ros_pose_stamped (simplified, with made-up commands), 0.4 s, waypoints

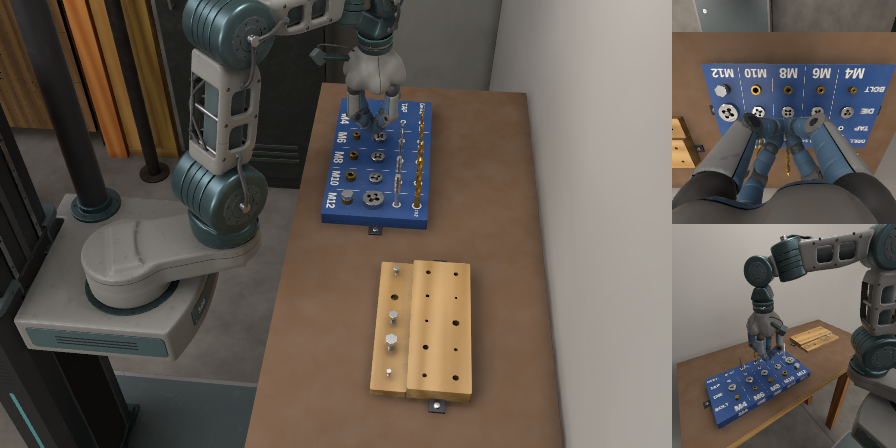R 432 319 117, 0 0 -100, 70 71 -1, 0, tips 0 -8 157, 9 0 157, 0 10 157, -9 0 157. Base. Camera 510 -789 980, -9 70 -71, 99 12 -2
pose: {position: {x: 0.4322, y: 0.3187, z: 0.1171}, orientation: {x: -0.380, y: -0.925, z: 0.003, w: 0.001}}
gripper: {position: 0.0000}
thumb: {thumb_x: 0.0000, thumb_y: -0.0079, thumb_z: 0.1566}
index: {index_x: 0.0088, index_y: 0.0000, index_z: 0.1574}
middle: {middle_x: 0.0000, middle_y: 0.0100, middle_z: 0.1574}
ring: {ring_x: -0.0088, ring_y: 0.0000, ring_z: 0.1574}
base: {forward: 0.0000, left: 0.0000, turn_left: 0.000}

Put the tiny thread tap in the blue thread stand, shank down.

pose: {position: {x: 0.4734, y: 0.4286, z: 0.0989}, orientation: {x: -0.380, y: -0.925, z: -0.001, w: 0.000}}
thumb: {thumb_x: 0.0000, thumb_y: -0.0009, thumb_z: 0.1524}
index: {index_x: -0.0044, index_y: 0.0000, index_z: 0.1499}
middle: {middle_x: 0.0000, middle_y: -0.0024, middle_z: 0.1500}
ring: {ring_x: 0.0043, ring_y: 0.0000, ring_z: 0.1500}
